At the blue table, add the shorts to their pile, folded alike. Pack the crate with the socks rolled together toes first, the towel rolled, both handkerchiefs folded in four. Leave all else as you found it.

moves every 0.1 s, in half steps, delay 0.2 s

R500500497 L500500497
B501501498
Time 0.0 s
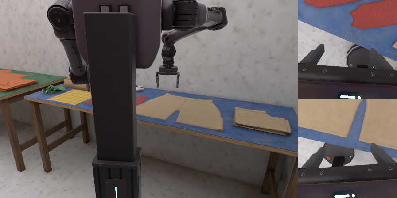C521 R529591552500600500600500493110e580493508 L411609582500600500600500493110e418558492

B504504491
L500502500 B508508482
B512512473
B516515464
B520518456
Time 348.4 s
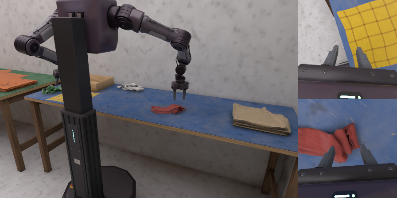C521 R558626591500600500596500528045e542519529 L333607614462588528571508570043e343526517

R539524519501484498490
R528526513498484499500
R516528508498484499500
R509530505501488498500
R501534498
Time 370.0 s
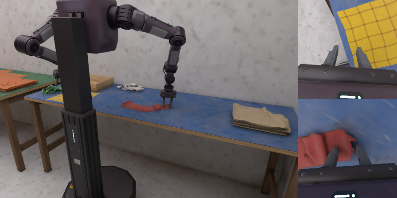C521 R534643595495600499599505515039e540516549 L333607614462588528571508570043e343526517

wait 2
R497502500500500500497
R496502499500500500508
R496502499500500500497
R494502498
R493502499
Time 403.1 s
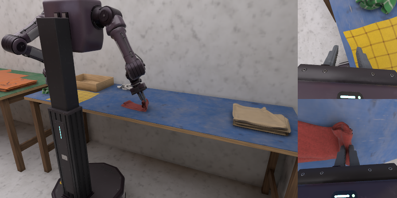C521 R492631590548585481584449484008e487554520 L310607623462588528571508570043e321526527

R477514502494508469500
R477518502494508469500
R482516503495508475500
R487512503497506482500
R492508501
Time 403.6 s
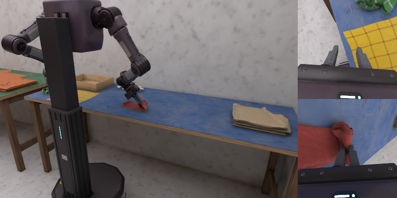C521 R487634590570566472564425483008e487556538 L310607623462588528571508570043e321526527

hold
hold
hold
hold
hold
R496502499
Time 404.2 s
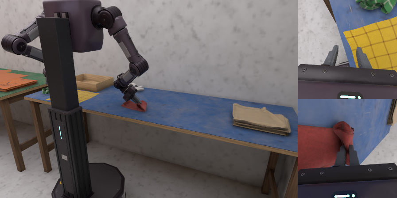C521 R485635591573562470559422482008e486557540 L310607624462588528571508570043e321526527

R493504499501500498500
R489504501503502497500
R485504503504504498500
R482504503503504500500
R483504502
R486504501501502498500
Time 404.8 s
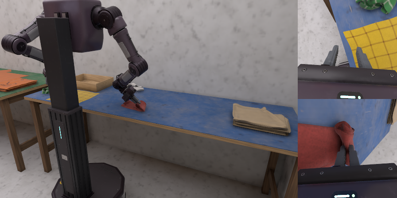C521 R482636591573562470558421480008e484558542 L310607624462588528571508570043e321526527

R492502501503502500500
R494502501
R498502499
hold
hold
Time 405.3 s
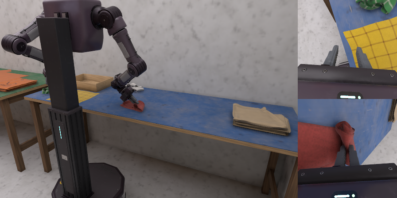C521 R480636592572562469558422478008e483558543 L310607624462588528571508570043e321526527

hold
R501500498
R503498500501498498511
R503498500503496497500
R501498498503494500513
R497500500
R490502502
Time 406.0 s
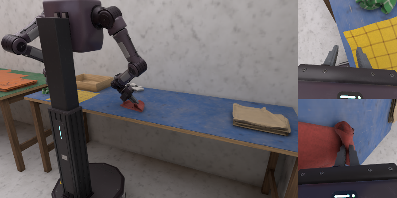C521 R480635591573562472558421478020e485557542 L310607624462588528571508570043e321526527

R482504506
R478504508502500501500
R478502508504500508500
R479496506505500512506
R481484505508500519500
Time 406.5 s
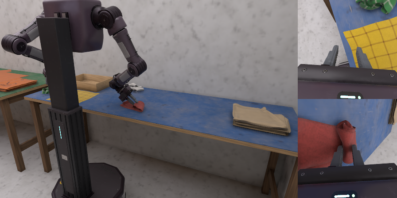C521 R476635593573563473559423478021e483558543 L310607624462588528571508570043e321526527

R483474504510500529510
R494472501510498532500
R503474497510496532504
R508476496511494530500
R512478495511494530504
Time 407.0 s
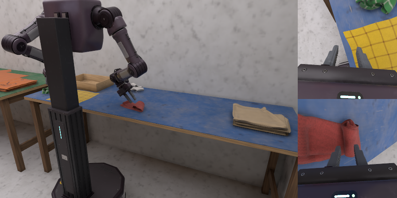C521 R473629594555581480576441473035e484557529 L310607624462588528571508570043e321526527

R515482494510494529500
R518486494510494529504
R518492497510496532500
R519498495509496530503
R522502492508496528500
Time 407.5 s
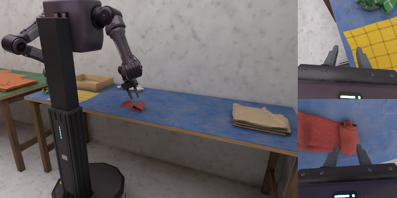C521 R477624593530595491591469473043e470557509 L310607623462588528571508570043e321526527

R525504492508496528504
R528506492509496530500
R525508489507496529500
R512508492503498518500
hold
